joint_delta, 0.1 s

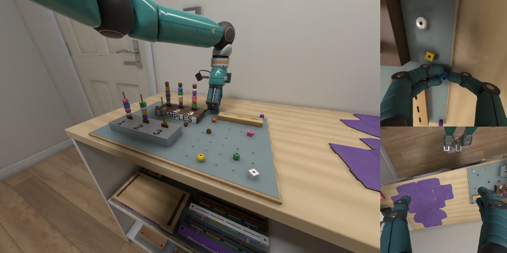R joints 134 73 -67 108 127 -109 -16, 371 -172 387, 0 0 -100, 0 100 0, 126, tips 0 -75 146, 12 74 147, -12 74 147. L joints 88 46 -64 61 -97 88 40, 613 228 14, -5 -2 -100, 99 15 -6, 7, tips 0 15 129, 12 -8 130, -12 -10 131. Torso joints 431. Base. Head 34 29. Camera 178 51 193, 73 49 -48, 56 -83 0

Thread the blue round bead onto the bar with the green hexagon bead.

Ri500500500m500500500 L523516508517513531509498t500499500i500500500m500501499 B500500500
